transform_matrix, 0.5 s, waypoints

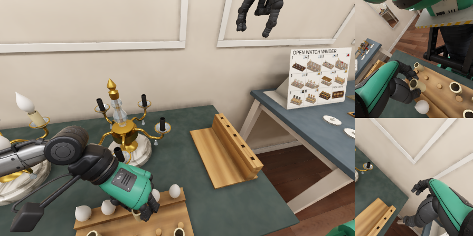R 535 -331 465, 1 0 -100, 98 20 1, 66, tips 15 6 124, 24 87 125, 6 87 125, -10 40 66, -21 39 59. L 288 28 125, 0 0 -100, 49 87 0, 20, tips 15 -30 124, 24 -65 125, 7 -65 125, -10 -42 57, -22 -42 51. Base. Head -14 32. Camera 154 -22 520, 73 -21 -65, -24 -97 4
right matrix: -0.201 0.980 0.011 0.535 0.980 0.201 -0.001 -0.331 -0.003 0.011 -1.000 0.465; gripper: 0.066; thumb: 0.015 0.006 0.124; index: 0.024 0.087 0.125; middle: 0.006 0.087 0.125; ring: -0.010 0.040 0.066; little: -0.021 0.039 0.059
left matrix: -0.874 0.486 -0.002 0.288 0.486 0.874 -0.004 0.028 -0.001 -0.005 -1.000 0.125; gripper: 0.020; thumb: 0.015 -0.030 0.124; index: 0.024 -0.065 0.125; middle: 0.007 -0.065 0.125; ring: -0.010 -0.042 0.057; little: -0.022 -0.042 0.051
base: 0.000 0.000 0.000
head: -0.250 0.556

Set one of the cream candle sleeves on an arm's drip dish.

right middle: 0.006 0.088 0.125; little: -0.021 0.039 0.060
left matrix: -0.979 0.205 -0.011 0.350 0.205 0.979 0.004 0.078 0.011 0.002 -1.000 0.237; gripper: 0.005; thumb: 0.016 -0.042 0.121; index: 0.023 -0.058 0.124; middle: 0.006 -0.059 0.123; ring: -0.010 -0.044 0.056; little: -0.021 -0.041 0.052
